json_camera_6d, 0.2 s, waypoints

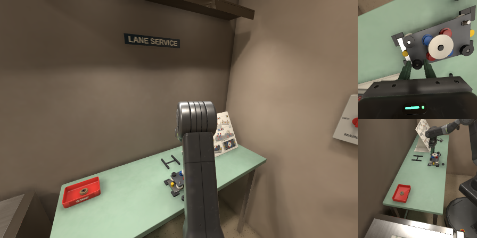R 79 277 820, 0 94 35, -95 11 -30, 33. Base. Camera 606, 0 -94 -35
{"arm": {"position": [0.079, 0.277, 0.820], "rotation": [0.318, 0.332, -0.888, -0.948, 0.111, -0.298], "gripper": 0.033}, "base": [0.000, 0.000, 0.000]}

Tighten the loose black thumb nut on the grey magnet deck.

{"arm": {"position": [0.078, 0.277, 0.821], "rotation": [0.767, 0.230, -0.599, -0.641, 0.271, -0.718], "gripper": 0.033}, "base": [0.000, 0.000, 0.000]}
